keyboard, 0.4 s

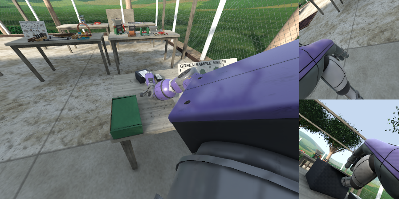R -24 432 726, -15 47 87, -8 -88 46, 23, tips 15 28 124, 21 65 126, 4 66 125, -12 67 121. L -436 374 -129, 3 100 -3, 71 -4 -71, 96, tips 15 12 123, 21 -105 125, 4 -106 125, -12 -106 122. Base. Head -57 43. Camera 1291, 0 68 73, 100 0 0

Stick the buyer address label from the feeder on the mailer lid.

R> a4 f1 w25
